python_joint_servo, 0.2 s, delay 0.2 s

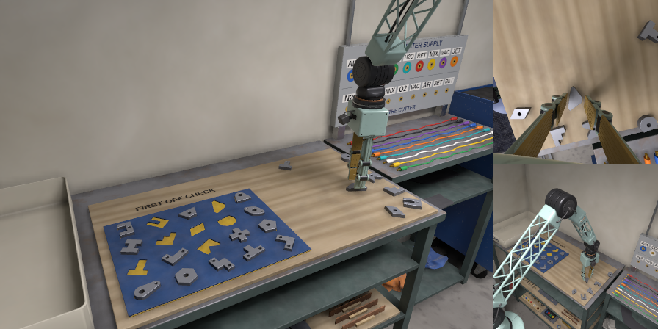R joints 101 42 106 0 31 -76, -119 -739 915, 0 0 -100, -43 -90 0, 46. Torso joints 154. Base. Camera 714 -21 1485, -45 -77 -45, -86 51 0
arm.servo_j([1.770, 0.740, 1.855, -0.002, 0.548, -1.322])
arm.gripper.move(0.046)
torso.move(0.154)
base.move(0.000, 0.000, 0.000)

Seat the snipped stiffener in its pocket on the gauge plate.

arm.servo_j([1.770, 0.756, 1.857, -0.002, 0.532, -1.322])
arm.gripper.move(0.026)
